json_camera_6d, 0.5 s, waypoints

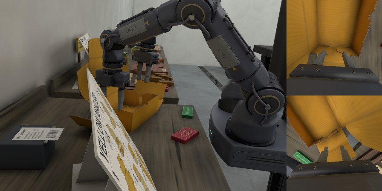R -3 -76 1165, -14 96 26, -66 -29 69, 40. L -111 33 925, -6 96 29, 91 17 -38, 56. Base. Camera 394, 5 -96 -29
{"right": {"position": [-0.003, -0.076, 1.165], "rotation": [-0.735, 0.077, -0.674, -0.664, -0.285, 0.692], "gripper": 0.040}, "left": {"position": [-0.111, 0.033, 0.925], "rotation": [0.415, -0.237, 0.878, 0.908, 0.168, -0.383], "gripper": 0.056}, "base": [0.000, 0.000, 0.000]}

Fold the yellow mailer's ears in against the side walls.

{"right": {"position": [0.025, -0.090, 1.197], "rotation": [-0.924, -0.050, -0.378, -0.363, -0.185, 0.913], "gripper": 0.040}, "left": {"position": [-0.110, 0.037, 0.927], "rotation": [0.416, -0.241, 0.877, 0.908, 0.164, -0.385], "gripper": 0.056}, "base": [0.000, 0.000, 0.000]}
